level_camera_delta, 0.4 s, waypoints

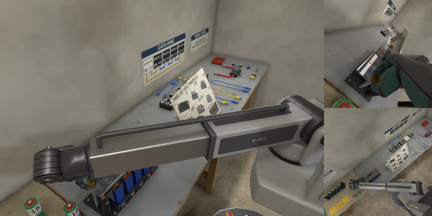R -244 609 466, 0 100 0, 47 0 88, 23, tips 14 27 122, 24 64 123, 6 65 123, -8 28 64, -17 31 56. Base. Camera 762, 0 55 83, 100 0 0

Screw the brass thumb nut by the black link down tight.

R499499500500473500503t500498500i500501500m500502500r500500499l500500501 B500500500
